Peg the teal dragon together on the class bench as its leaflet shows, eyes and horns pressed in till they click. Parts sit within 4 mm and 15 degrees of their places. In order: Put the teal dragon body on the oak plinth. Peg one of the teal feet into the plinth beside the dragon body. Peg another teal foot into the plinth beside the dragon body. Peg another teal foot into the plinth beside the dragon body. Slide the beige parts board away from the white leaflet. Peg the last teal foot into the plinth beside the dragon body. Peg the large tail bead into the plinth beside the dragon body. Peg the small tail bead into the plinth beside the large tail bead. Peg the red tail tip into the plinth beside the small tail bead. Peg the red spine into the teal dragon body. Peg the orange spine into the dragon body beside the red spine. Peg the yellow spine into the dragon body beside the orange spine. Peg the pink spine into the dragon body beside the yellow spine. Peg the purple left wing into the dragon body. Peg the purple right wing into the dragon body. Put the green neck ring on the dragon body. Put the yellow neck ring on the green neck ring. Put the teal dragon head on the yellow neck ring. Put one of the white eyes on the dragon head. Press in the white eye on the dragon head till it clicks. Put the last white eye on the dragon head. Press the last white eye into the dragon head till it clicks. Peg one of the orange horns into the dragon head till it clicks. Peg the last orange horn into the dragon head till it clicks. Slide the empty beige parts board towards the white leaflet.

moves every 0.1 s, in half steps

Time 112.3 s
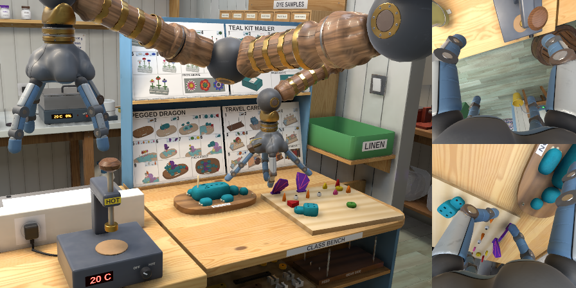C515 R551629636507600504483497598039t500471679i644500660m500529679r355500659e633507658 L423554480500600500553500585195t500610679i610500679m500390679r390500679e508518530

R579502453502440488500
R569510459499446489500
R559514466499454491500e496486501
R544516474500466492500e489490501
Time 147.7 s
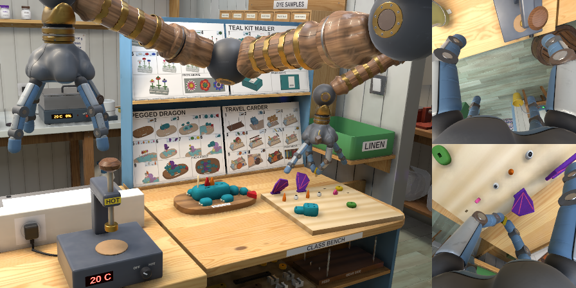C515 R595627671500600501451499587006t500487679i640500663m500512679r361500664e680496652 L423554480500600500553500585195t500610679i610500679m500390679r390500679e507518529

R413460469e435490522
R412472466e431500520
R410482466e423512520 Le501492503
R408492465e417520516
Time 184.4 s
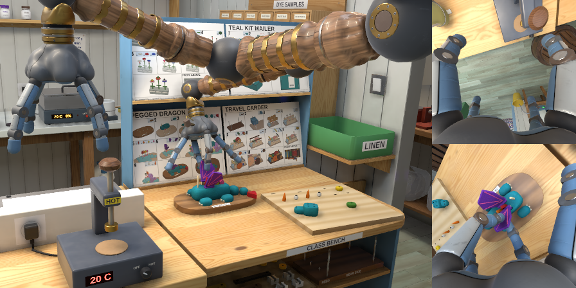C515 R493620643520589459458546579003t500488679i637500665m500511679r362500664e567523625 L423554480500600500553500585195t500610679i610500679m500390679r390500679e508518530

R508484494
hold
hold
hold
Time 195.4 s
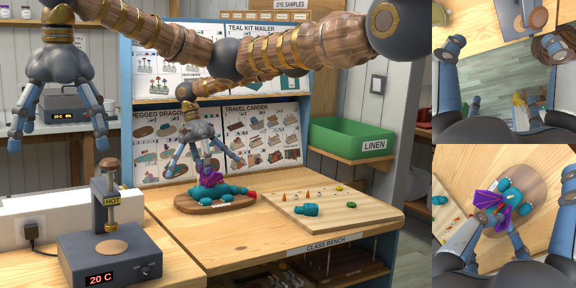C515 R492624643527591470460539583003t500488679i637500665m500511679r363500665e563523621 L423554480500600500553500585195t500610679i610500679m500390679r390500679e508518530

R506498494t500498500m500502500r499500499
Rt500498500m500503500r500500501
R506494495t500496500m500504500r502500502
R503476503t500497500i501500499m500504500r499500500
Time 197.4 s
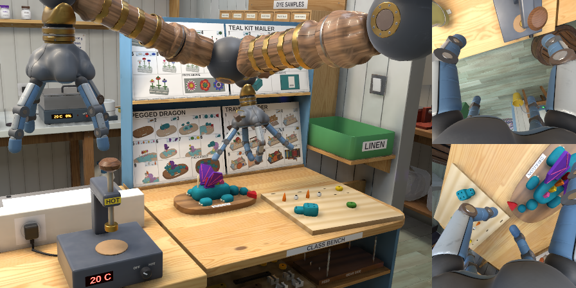C515 R539610642516597480469524592045t500468679i646500657m500532679r357500660e623497657 L423554480500600500553500585195t500610679i610500679m500390679r390500679e508518530

R601496483507508504500e593480510 Le498498499
R603496484507508504500e594478508
R606500483505508504500e590478501
R603498484505508504500
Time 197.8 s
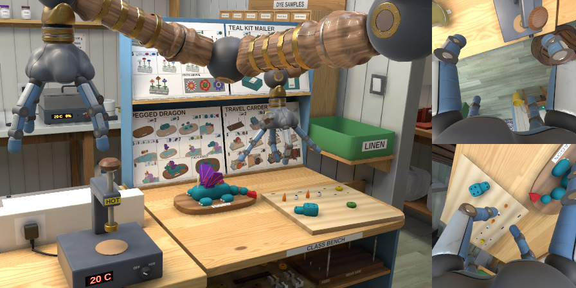C515 R561609639511598485474518595045t500468679i646500657m500533679r357500660e646491659 L423553480500600500553500585195t500610679i610500679m500390679r390500679e508517530

R603500484506508502500
R601502483508508502500
R601510483507510504500e589486482
R600524483507510504500e582494479
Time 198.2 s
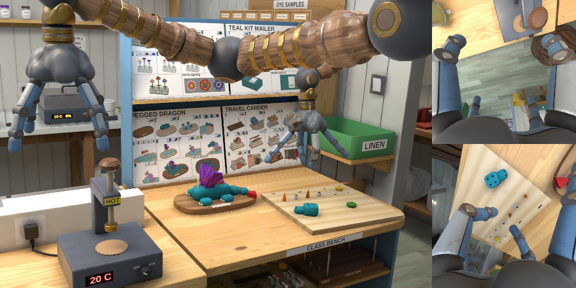C515 R581610637508599489479512597045t500468679i646500657m500533679r357500660e668487655 L423554480500600500553500585195t500610679i610500679m500390679r390500679e508518530

R595536485508508502500e574510479
R588546485508508502500e570522478
R586554485507508504500e571528474
R584554484507508504500e572532470
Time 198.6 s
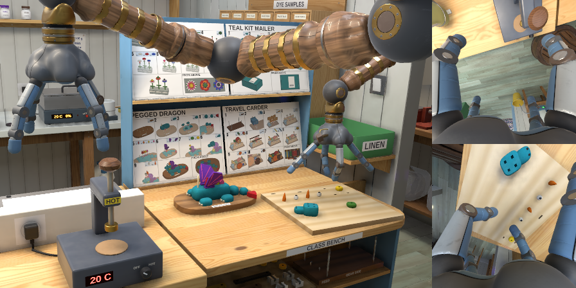C515 R604621634503600495486506599045t500468679i646500657m500533679r357500660e686490649 L423554480500600500553500585195t500610679i610500679m500390679r390500679e508518530

R578550486507508504500e566530470
R569544488505506504500
R556534488506506502500
R540522492
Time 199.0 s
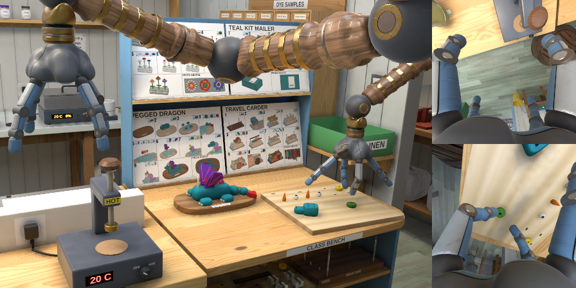C515 R619632632500600499491501600045t500468679i646500657m500533679r357500660e700496642 L423554480500600500553500585195t500610679i610500679m500390679r390500679e507518530

R525514493502502501500
hold
hold
R501498498
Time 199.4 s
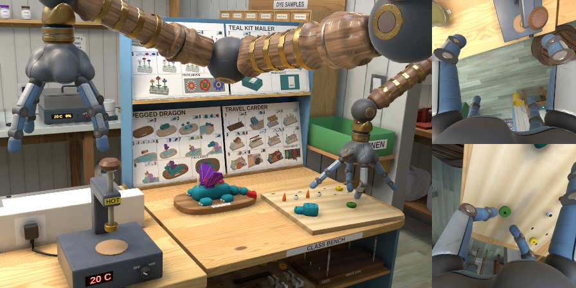C515 R622634631500600500492500600045t500468679i646500657m500533679r357500660e703497640 L423554480500600500553500585195t500610679i610500679m500390679r390500679e507518529

hold
hold
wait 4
R498500499
R496500501
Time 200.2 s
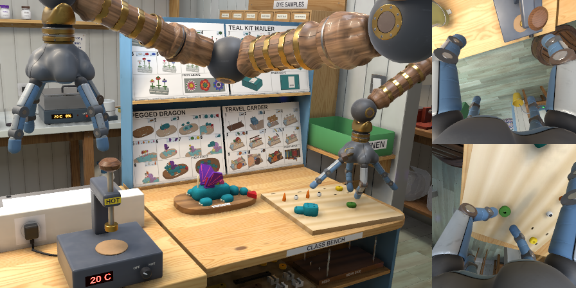C515 R622634631500600500492500600045t500468679i646500657m500533679r357500660e703498640 L423554480500600500553500585195t500610679i610500679m500390679r390500679e507518530

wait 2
R501498498
hold
R501504498
R501516496
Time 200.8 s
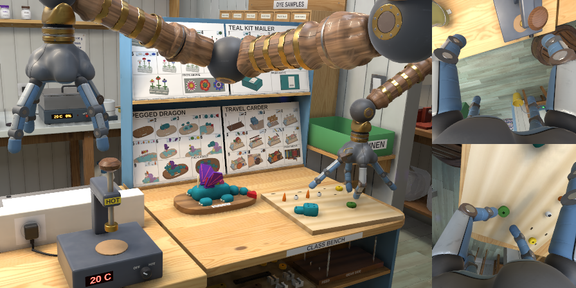C515 R622634632500600500492500600045t500468679i646500657m500533679r357500660e702498640 L423554480500600500553500585195t500610679i610500679m500390679r390500679e507518530

R499528496
R501536498e486530506
R501534498t500504500m500496500r497500497
R501526496t500505500m500495500
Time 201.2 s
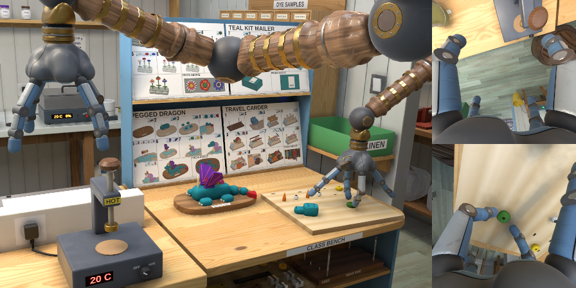C515 R622642632500600500492500600044t500469679i646500657m500532679r357500660e701504641 L423554480500600500553500585195t500610679i610500679m500390679r390500679e508517530

R499518496t500505500
Rt500505500m500495500
Rt500505500m500495500
Rt500505500m500495500
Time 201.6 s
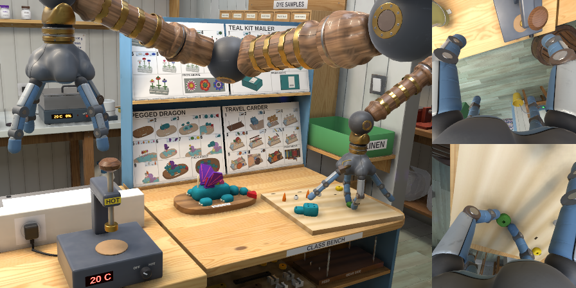C515 R621644631500600500492500600031t500475679i646500657m500526679r358500661e701506641 L423554480500600500553500585195t500610679i610500679m500390679r390500679e508518530

Rt500505500m500495500
R503500499t500501499i499500501m500498499
Rt500501499i497500503r498500498
Ri496500503r499500499
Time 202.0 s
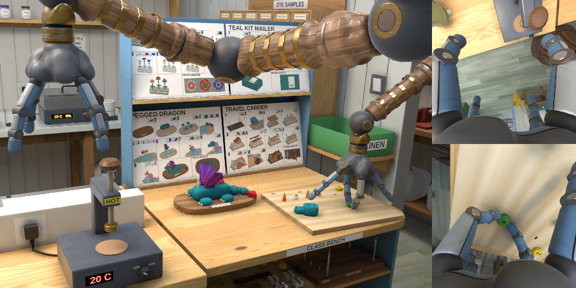C515 R621644632500600500492500600028t500477679i646500658m500524679r358500661e701506641 L423554480500600500553500585195t500610679i610500679m500390679r390500679e508518530

hold
hold
Ri497500502r498500498
hold
R501498498
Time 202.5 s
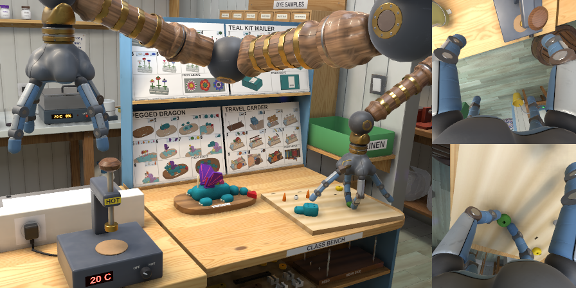C515 R622644632500600500492500600028t500477679i640500662m500525679r361500664e701506641 L423554480500600500553500585195t500610679i610500679m500390679r390500679e508518530

R497484497
R490464497m500498499
R470450497502498501500r496500497
R447446494500494500500e453472529
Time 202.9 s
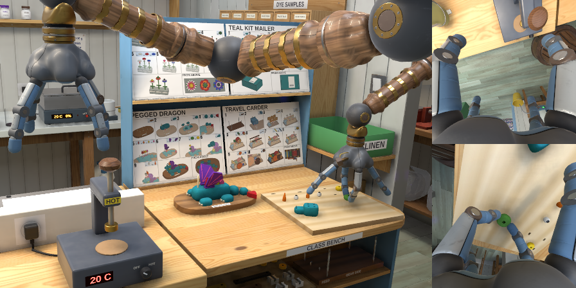C515 R617636631499600500491500600028t500477679i639500663m500524678r361500664e700503642 L423554480500600500553500585195t500610679i610500679m500390679r390500679e508517530

R430444497500492500500e436468539
R419442498500492500500e430476537
R417442497500492500500e427480534
R418442495500490500500e425476533 Le500498500
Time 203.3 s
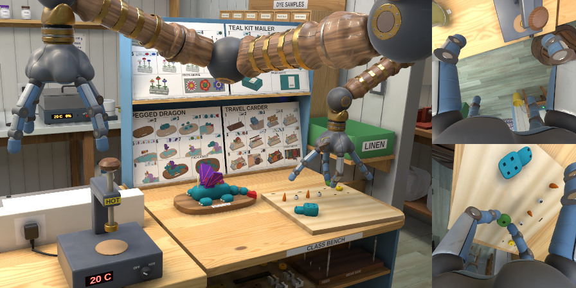C515 R599624631500600500485500599028t500477679i639500663m500524678r359500662e686496649 L423554480500600500553500585195t500610679i610500679m500390679r390500679e507518530

R416442495500490500500
R416442495500492500500
R413450496500492500500
R409460497499490502500e412486521
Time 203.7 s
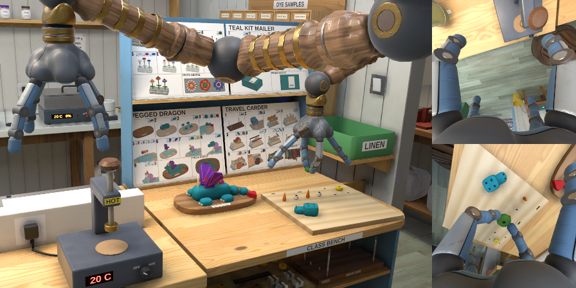C515 R580612631500600500478500598028t500477679i639500663m500524678r359500662e670491655 L423554480500600500553500585195t500610679i610500679m500390679r390500679e508517530

R405472496499490502500
R401484496500492500500
R399492496500492500500
R399496496500492500500e401518507
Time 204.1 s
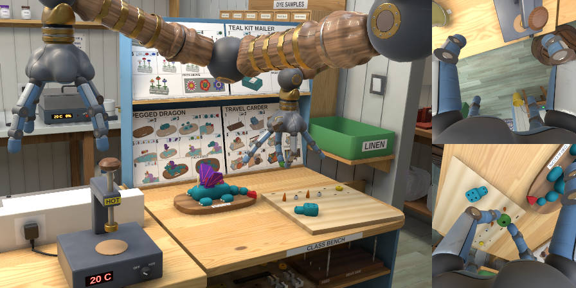C515 R557609631501600499471501596028t500477679i639500663m500524678r359500662e649492658 L423554480500600500553500585195t500610679i610500679m500390679r390500679e508517530

R401498496501492503500e403514501
R401498495501490503500e403514497
R401498496501490503500
R399496496499492502500
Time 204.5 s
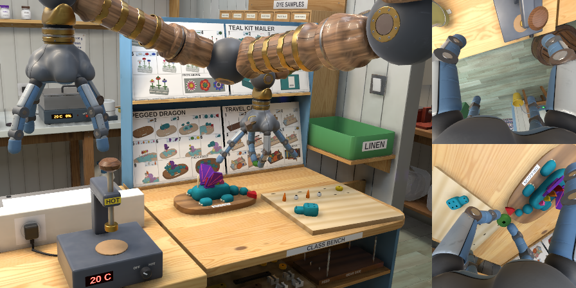C515 R534609631500600499465501594028t500477679i639500663m500524678r359500662e628495658 L423554480500600500553500585195t500610679i610500679m500390679r390500679e508518530

R399496496500492500500e407520484
R401498495502492501500e402516478
R401498495501492503500e410518474
R401500496501490503500e411522470 Le497504497
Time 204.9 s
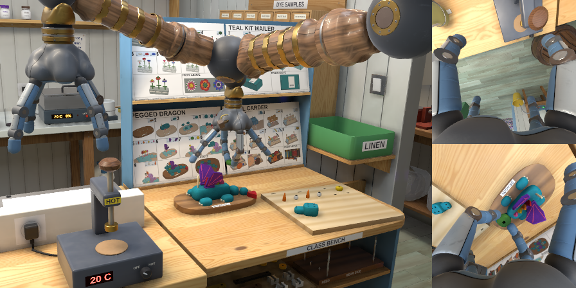C515 R512609630501600499459502591028t500477679i639500663m500524678r359500662e608499654 L423553480500600500553500585195t500610679i610500679m500390679r390500679e508517530

R401504496501490503500e408524465
R403510495501492503500e414532461
R417516497501494503500e422530461
R436530497501494503500e432534462
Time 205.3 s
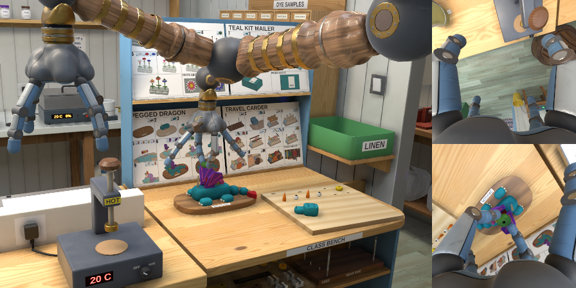C515 R491613630501600498453502588028t500477679i639500663m500524678r359500662e590504646 L423554480500600500553500585195t500610679i610500679m500390679r390500679e508518530

R459534498
R482528499503498503500
R496520499
hold
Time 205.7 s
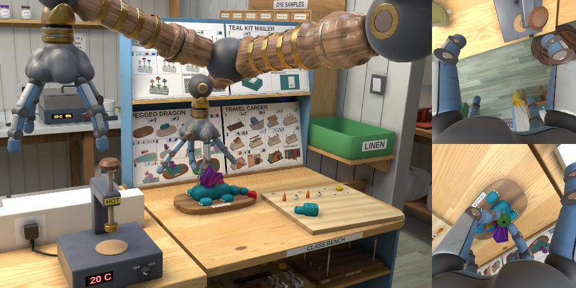C515 R487619630500600499452501588028t500477679i639500663m500524678r359500662e584509642 L423554480500600500553500585195t500610679i610500679m500390679r390500679e508518530

hold
hold
hold
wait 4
R503496497
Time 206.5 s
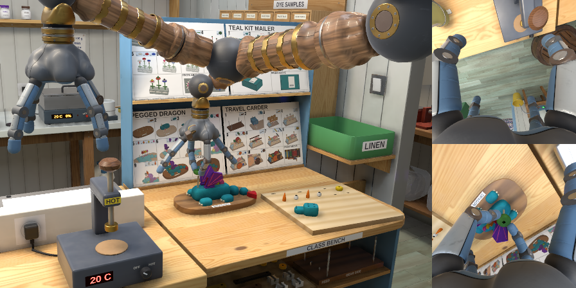C515 R487619630500600500452500588028t500477679i639500663m500524678r359500662e584509642 L423554480500600500553500585195t500610679i610500679m500390679r390500679e508518530

hold
R503498499
hold
hold
R501502498499500497500
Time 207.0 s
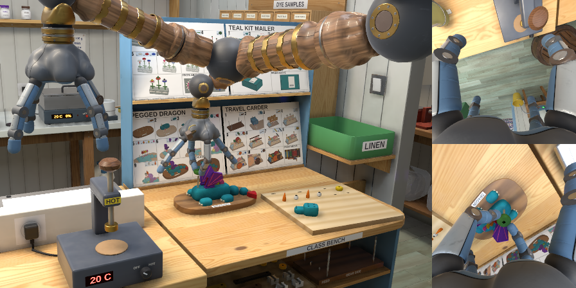C515 R487619630500600499452500588028t500477679i639500663m500524678r359500662e585509642 L423554480500600500553500585195t500610679i610500679m500390679r390500679e508518530

R501506498499498497500
R501508498
R503506499
R503506499
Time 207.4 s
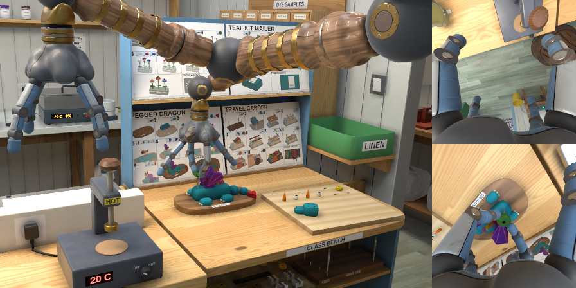C515 R487621630501600499451501587028t500477679i639500663m500524678r359500662e584511641 L423554480500600500553500585195t500610679i610500679m500390679r390500679e508518530

R503506499
hold
hold
hold
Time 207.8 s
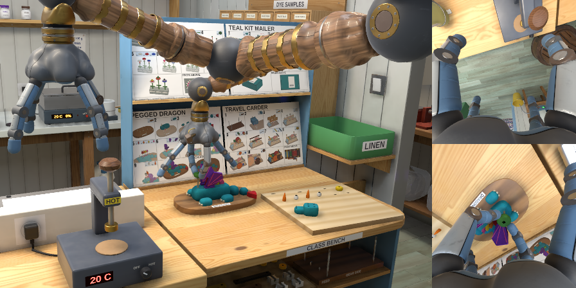C515 R487621630501600499451501587028t500477679i639500663m500524678r359500662e584511641 L423554480500600500553500585195t500610679i610500679m500390679r390500679e508518530

hold
hold
R501504498
R501510498
R501516496t500502499
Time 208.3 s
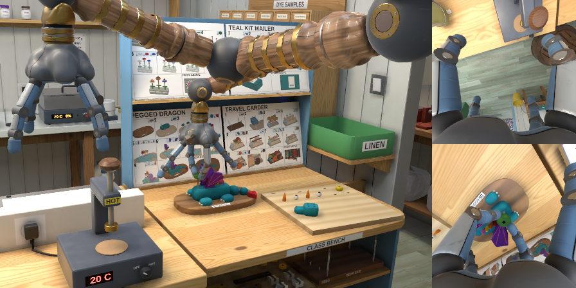C515 R487623630501600499451501587028t500477679i639500663m500524678r359500662e583512641 L423554480500600500553500585195t500610679i610500679m500390679r390500679e508518530

R501518496
R503520499
R503520499e487516488
R501520496e483514486
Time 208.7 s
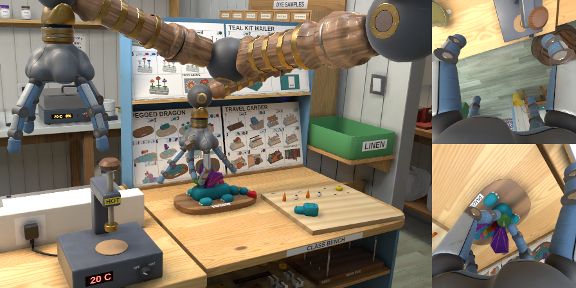C515 R487628630501600499451502587028t500477679i639500663m500524678r359500662e583515640 L423554480500600500553500585195t500610679i610500679m500390679r390500679e508518530

R501518496m499499500
R503512499500500500500
R502504501
R503500499m500498499
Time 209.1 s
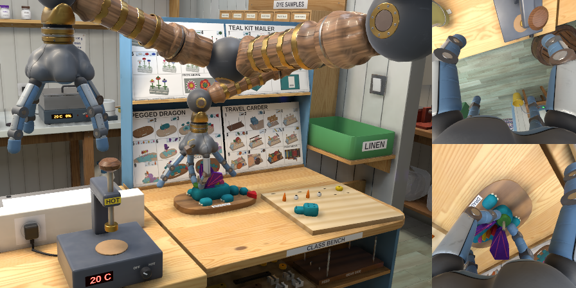C515 R487631630501600499451502587028t500477679i639500663m499525679r359500662e582517639 L423554480500600500553500585195t500610679i610500679m500390679r390500679e508518530

hold
hold
R501498498
Rt500501500
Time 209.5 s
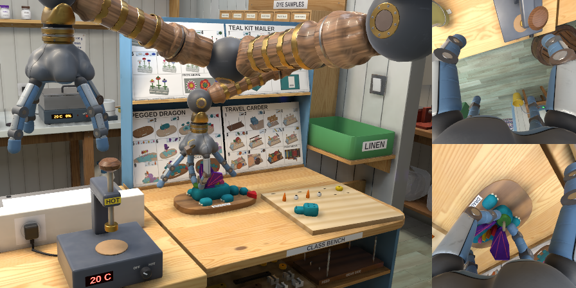C515 R487631630501600499451502587028t500477679i639500663m499525679r359500662e582517639 L423554480500600500553500585195t500610679i610500679m500390679r390500679e508518530

Rm500499500
R503500499t500499500m500501500r499500500
Rt500499500m500502500r499500500
Rt500498500m500503500
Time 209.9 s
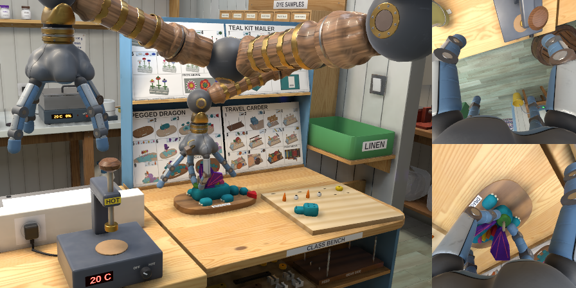C515 R487631630501600499451502587029t500476679i639500663m499525679r359500662e582517639 L423554480500600500553500585195t500610679i610500679m500390679r390500679e508518530

Rt500497500m500503500
R501496496r499500500
R501474496t500496500i502500499m500502500r495500496
R503450499i504500497r494500495
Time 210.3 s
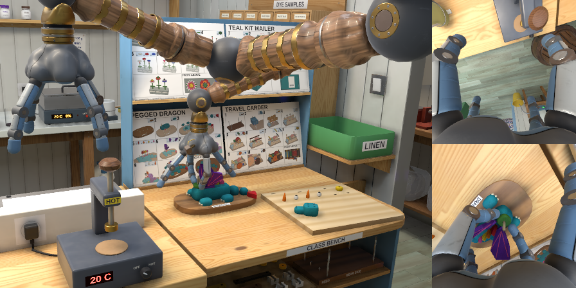C515 R487631630501600499451502587035t500474679i639500663m499528679r361500664e582516639 L423554480500600500553500585195t500610679i610500679m500390679r390500679e508518530

R503428499i505500496r495500495e501462509
R507416498i504500497r496500497e503452511
R533422508e528454523
R564440518i501500499r496500496e556464534
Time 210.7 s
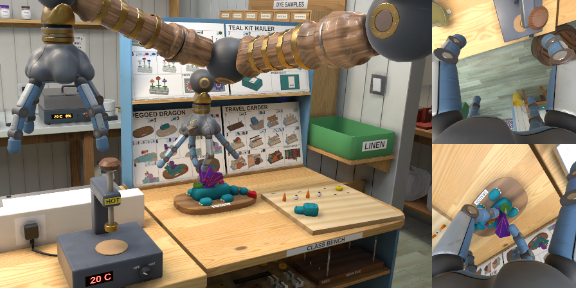C515 R490613631501600499451501587038t500471679i646500658m499529679r356500660e587505644 L423554480500600500553500585195t500610679i610500679m500390679r390500679e508518530

R588466525498502499500r498500498e570476538
R602490529i500500499e577488536
R605500533501502498500i504500496e582492532
R601498531i503500497e586494527
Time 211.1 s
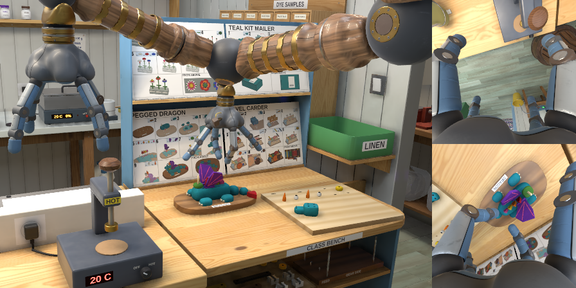C515 R508609636500600499452501588038t500471679i642500661m499529679r354500658e607499653 L423554480500600500553500585195t500610679i610500679m500390679r390500679e508518530

R602500528i503500497e587494523
R602502528498502499500i503500497e586490518
R602498529i503500497e585488516
R602496529i503500497e587490510
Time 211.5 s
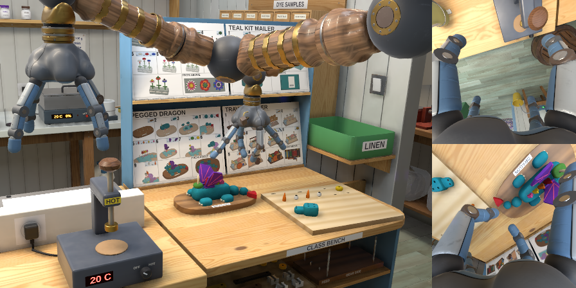C515 R533609645500600499453500588038t500471679i640500662m499529679r354500658e628496658 L423554480500600500553500585195t500610679i610500679m500390679r390500679e508517530

R602500528501502498500e586492506
R602496529i506500494e581484502
R602500528e587492498
R600498529e586490493
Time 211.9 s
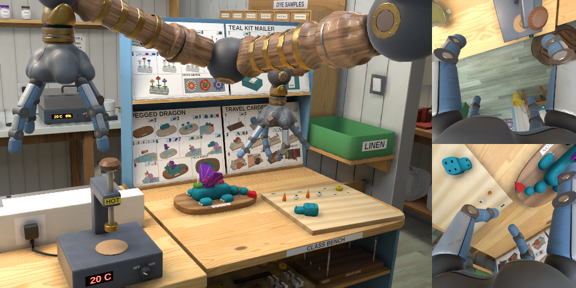C515 R556609651500600500454500589038t500471679i640500663m499529679r354500658e650493658 L423554480500600500553500585195t500610679i610500679m500390679r390500679e508518530

R602498529501502498500e581486489
R602498529e582484486
R600498529500502500500e581486481
R600500529e578486478
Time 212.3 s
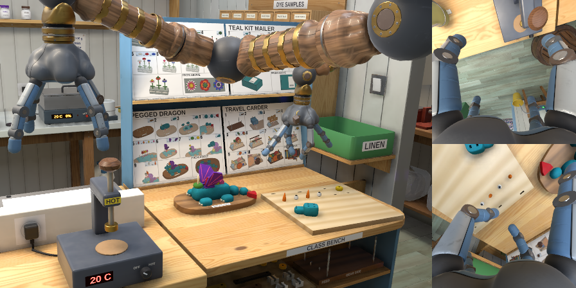C515 R578609659500600500455500589038t500471679i640500663m499529679r354500658e671488655 L423554480500600500553500585195t500610679i610500679m500390679r390500679e508518530

R601500527
R600504529500502500500
R596520528
R590538526501502498500e553514477
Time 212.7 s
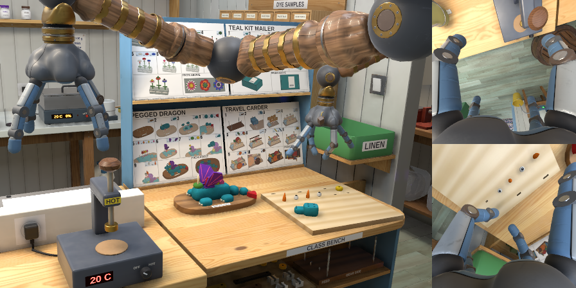C515 R600611666499600500456500590038t500471679i640500663m499529679r354500658e689487648 L423554480500600500553500585195t500610679i610500679m500390679r390500679e508518529

R577558522e532528485
R566572518e526540489
R555570513500502500500e520544489
R546558512
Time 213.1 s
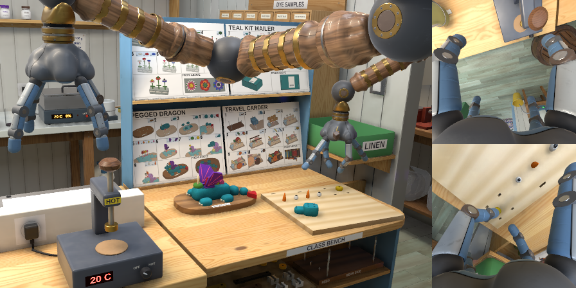C515 R616626671500600499456500590038t500471679i640500663m499529679r354500658e697494644 L423553480500600500553500585195t500610679i610500679m500390679r390500679e507518529

R536546507
R524528505
R513512500
hold
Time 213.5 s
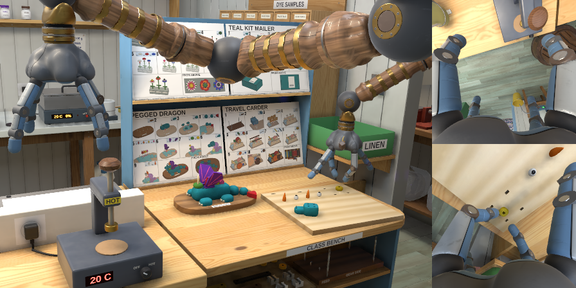C515 R621634672500600499457500590038t500471679i640500663m499529679r354500658e699499642 L423554480500600500553500585195t500610679i610500679m500390679r390500679e507518529

hold
R501498498
hold
hold
hold
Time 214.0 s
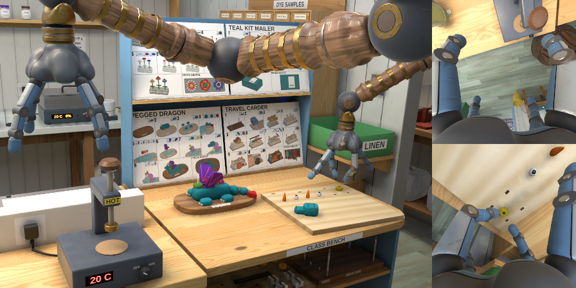C515 R621634672500600500457500590038t500471679i640500663m499529679r354500658e699500642 L423554480500600500553500585195t500610679i610500679m500390679r390500679e507518529

R501512496502496501500
R501528498502492501500
R501536498500494500500
R499534497500496500500t500503500m501497500e481524509
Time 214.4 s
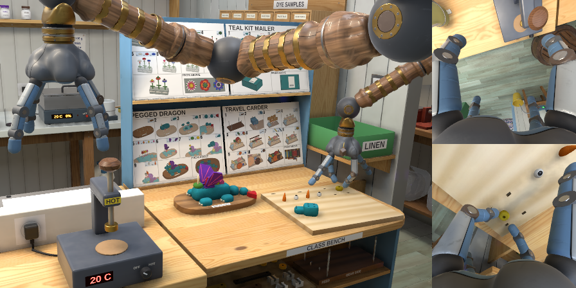C515 R621640672500600500453500588038t500471679i640500663m499529679r354500658e698504643 L423554480500600500553500585195t500610679i610500679m500390679r390500679e507518529

R499528497t500505500m501495500
R501520496t500505500
R501510496t500505500m500495500
Rt500505500m500495500
